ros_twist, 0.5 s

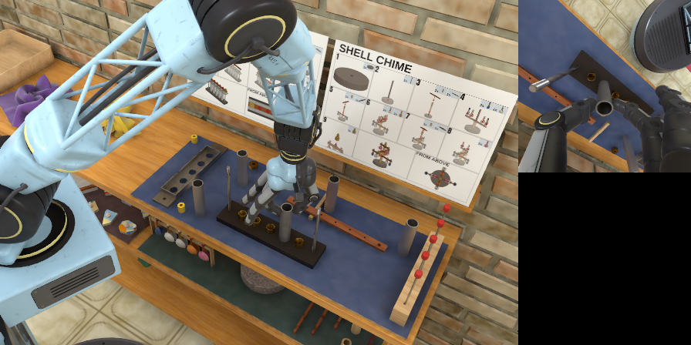R 620 -63 147, -2 2 -100, -86 50 2, 24, tips 0 -25 175, 30 95 176, 0 22 178, -30 102 174. Camera 79 -702 1078, 42 58 -70, 82 -57 1

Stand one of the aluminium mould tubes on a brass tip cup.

twist: {linear: {x: 0.001, y: 0.001, z: 0.002}, angular: {x: 0.00, y: 0.00, z: 0.00}}
gripper: {position: 0.026}
thumb: {thumb_x: 0.000, thumb_y: -0.027, thumb_z: 0.008}
index: {index_x: 0.000, index_y: 0.000, index_z: 0.000}
middle: {middle_x: 0.000, middle_y: 0.042, middle_z: 0.014}
ring: {ring_x: 0.000, ring_y: -0.009, ring_z: 0.007}
